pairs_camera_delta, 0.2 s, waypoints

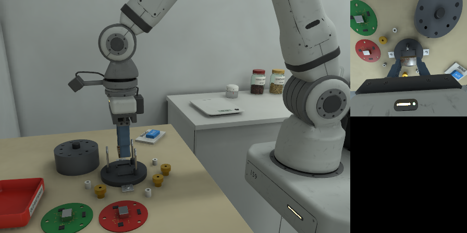R -114 66 646, -1 95 32, -28 -31 91, 43. Base. Camera 343, 1 -95 -32

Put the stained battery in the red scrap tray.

position x=+0 y=-30 z=-10 rotation rx=+0.1 ry=-0.1 rz=+0.0 grip=-8 | base forward=+0 left=+0 turn_left=+0.0
